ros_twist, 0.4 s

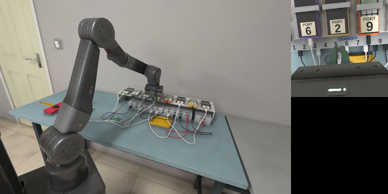R 632 130 112, 32 21 -92, 56 -83 0, 10. Base. Camera 44 -508 505, 57 72 -40, 80 -60 5

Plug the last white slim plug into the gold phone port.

twist: {linear: {x: 0.009, y: 0.006, z: -0.004}, angular: {x: 0.00, y: 0.00, z: 0.00}}
gripper: {position: 0.000}
cmd_vel: {linear: {x: 0.000, y: 0.000}, angular: {z: 0.000}}
